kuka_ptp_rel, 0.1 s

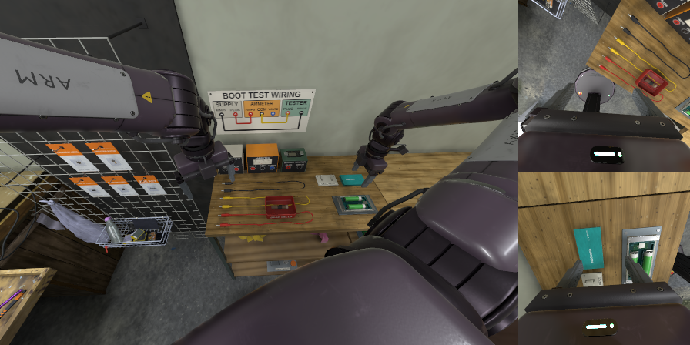R joints -8 117 -38 89 -44 27 31, 308 -636 73, -1 0 -100, -88 47 1, 79. L joints 146 -12 -133 95 -27 50 -156, 438 -79 237, 0 0 -100, 0 -100 0, 110. Torso joints 767. Base. Camera 123 -45 616, 57 -34 -75, -51 -86 0

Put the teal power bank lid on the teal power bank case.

R: PTP_REL {A1 -3.24, A2 -0.95, A3 3.17, A4 -2.59, A5 -0.63, A6 0.56, A7 -0.89}
